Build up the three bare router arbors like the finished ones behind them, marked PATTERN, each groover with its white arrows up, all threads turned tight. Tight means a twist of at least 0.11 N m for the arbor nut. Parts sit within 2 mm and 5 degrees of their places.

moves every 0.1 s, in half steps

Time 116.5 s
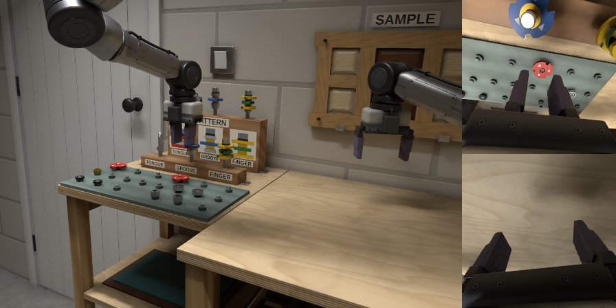C514 R592556467500600500600500493094e630524396 L472559500500600500589500454036e428483438

L534536408
L534540410
L534542412
L532542418
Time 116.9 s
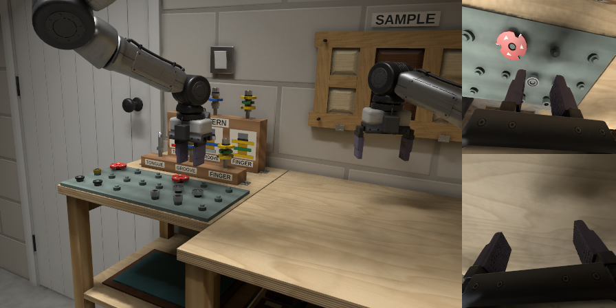C514 R592556467500600500600500493094e630524396 L479567482500600500589500454039e428485428

L529540427
L521536443
L514526461
L507512482
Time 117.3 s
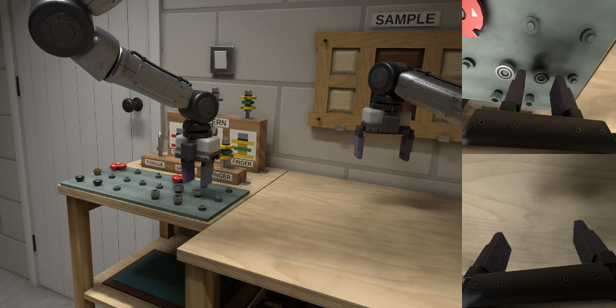C514 R592556467500600500600500493094e630524396 L485575467500600500589500454039e430488422

L502504494
hold
hold
L500518500
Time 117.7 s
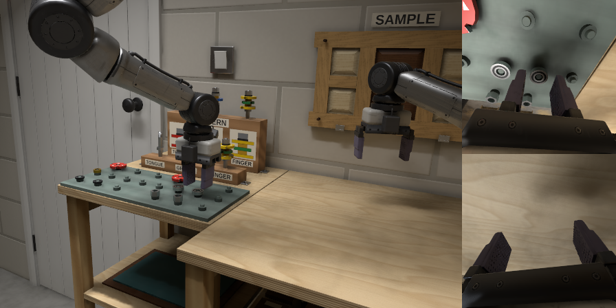C514 R592556467500600500600500493094e630524396 L485576466500600500589500454039e430488422

L500532500500500500494
L500526498
L498512500
hold
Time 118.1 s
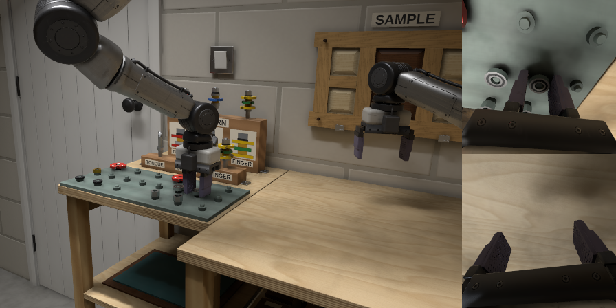C514 R592556467500600500600500493094e630524396 L485581466500600500589500454033e432491421

hold
L500500500500500500487
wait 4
L500500500500500500490
hold
hold
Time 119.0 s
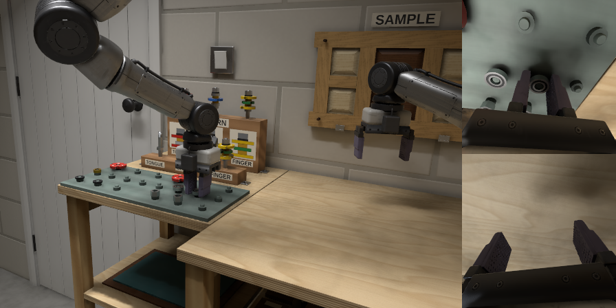C514 R592556467500600500600500493094e630524396 L485581466500600500589500454027e432491421

L500484502
L500462504
L497438514
L495424526
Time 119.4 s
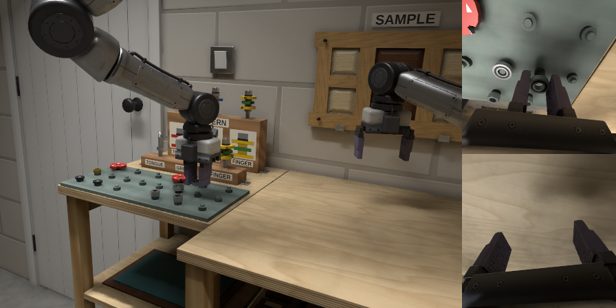C514 R592556467500600500600500493094e630524396 L485573467500600500589500454027e429487422

L492420546
L489424563
L487434575
L486444585
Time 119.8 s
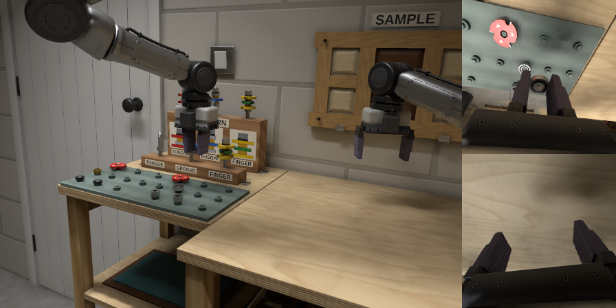C514 R592556467500600500600500493094e630524396 L482557480500600500589500453027e426481429

L484458593
L484468597
L484476599
L482482599500500500500
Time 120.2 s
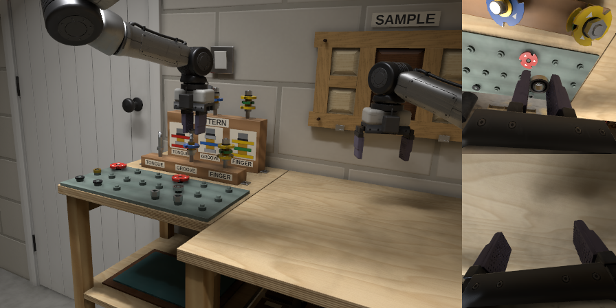C514 R592556467500600500600500493094e630524396 L479549501500600500589500454027e428482440

L484490595
L486496583
L489500563
L492500542
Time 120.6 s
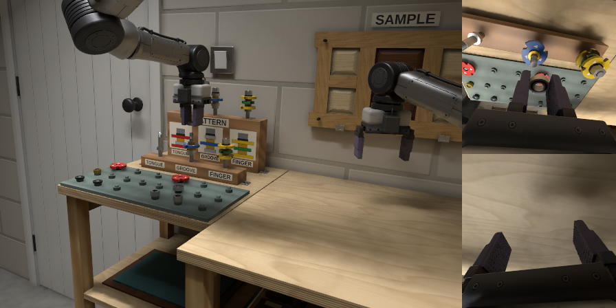C514 R592556467500600500600500493094e630524396 L476548519500600500589500454027e434486450

L497500522
hold
hold
hold
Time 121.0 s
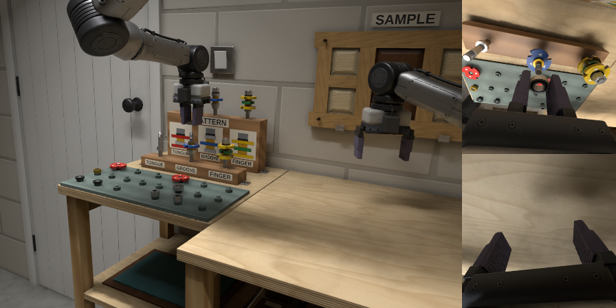C514 R592556467500600500600500493094e630524396 L475548521500600500589500453027e436487452

L498520500
L498536500
L502538498
L502530498
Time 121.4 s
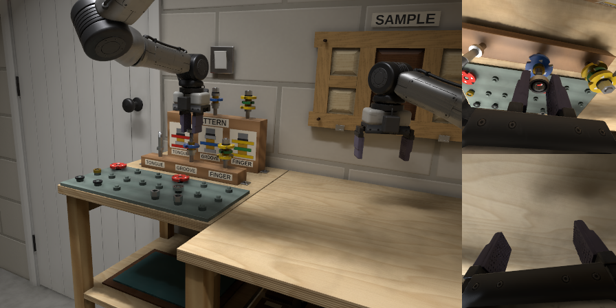C514 R592556467500600500600500493094e630524396 L475554521500600500589500453027e437489451

L500532500
L500536500
L500526500
L500514500500500500511
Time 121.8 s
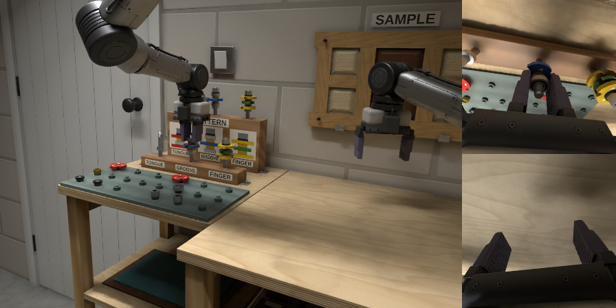C514 R592556467500600500600500493094e630524396 L475561521500600500588500453027e440491451

hold
L500502500
hold
hold
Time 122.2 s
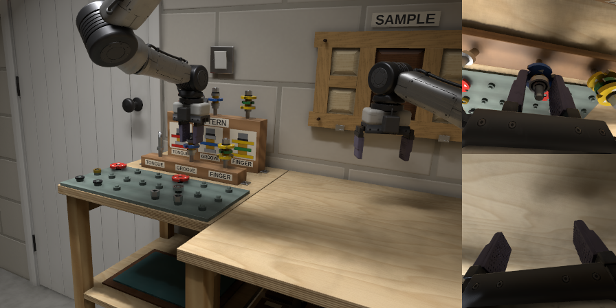C514 R592556467500600500600500493094e630524396 L475561521500600500589500453035e440492451

hold
hold
hold
L493484486
L483468469
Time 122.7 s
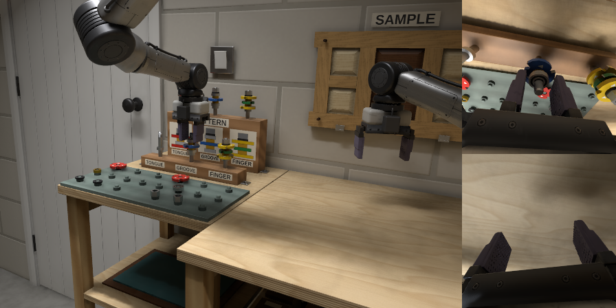C514 R593556467500600500600500493094e630524396 L475560520500600500589500453038e439491450

L464468448
L451480432500500500497
L435500431
L421518442
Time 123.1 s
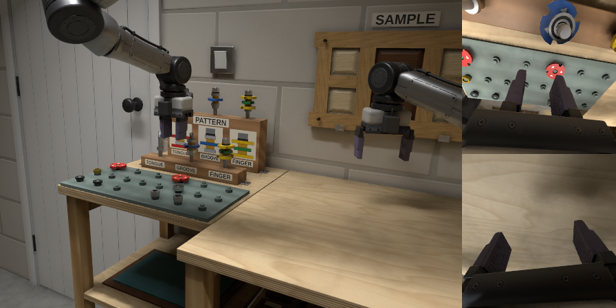C514 R592556467500600500600500493094e630524396 L462556506500600500589500453038e428481440

L416530450
L414534452
L416536452
L416538454
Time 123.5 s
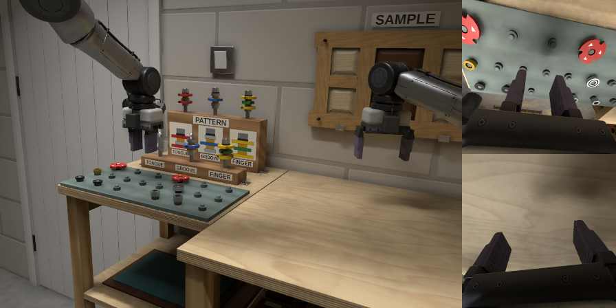C514 R592556467500600500600500493094e630524396 L444564495500600500589500453038e421472432

L416540456
L416540456
L422540457
L430536463
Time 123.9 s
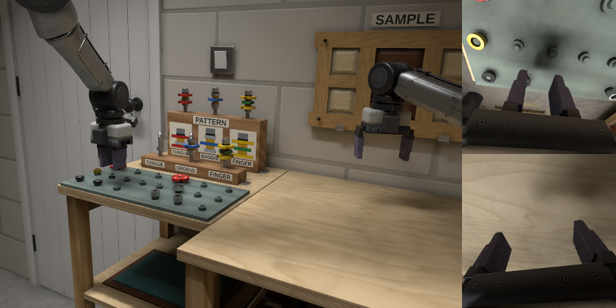C514 R592556467500600500600500493094e630524396 L426573486500600500589500454035e419469428

L445530470
L463522478
L481512489
hold
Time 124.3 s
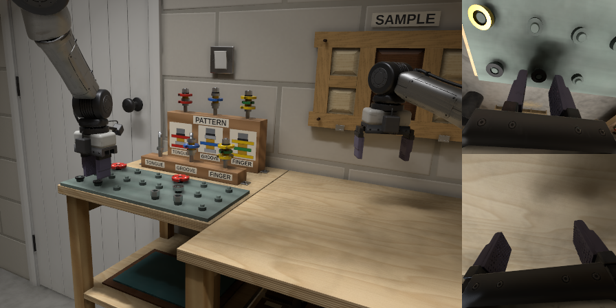C514 R592556467500600500600500493094e630524396 L419577482500600500589500454035e420470427

hold
hold
L500514500
L500528500500500500494
L502524500
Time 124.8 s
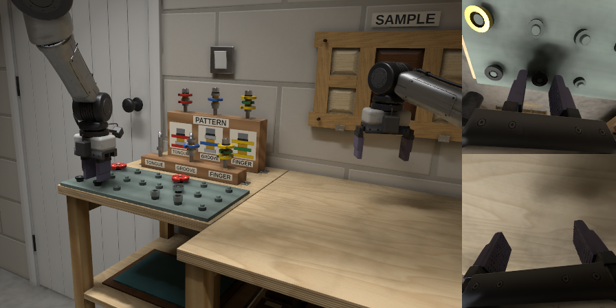C514 R592556467500600500600500493094e630524396 L419580482500600500589500454035e421473427

L500512500
hold
hold
L502500500500500500487
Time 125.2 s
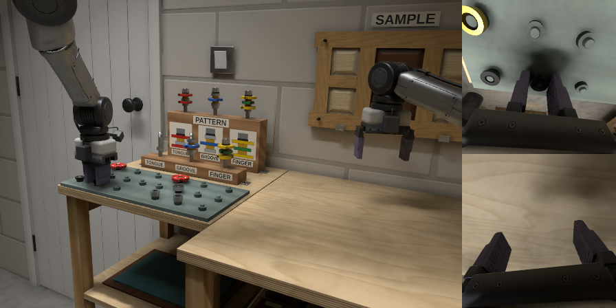C514 R592556467500600500600500493094e630524396 L419581482500600500589500454029e422474427

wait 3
L500500500500500500491
hold
hold
L500482500
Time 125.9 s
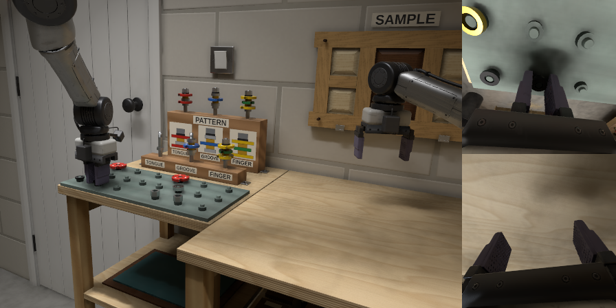C514 R592556467500600500600500493094e630524396 L419581482500600500589500454022e422474427

L504462502
L512440509
L525428519
L541424530
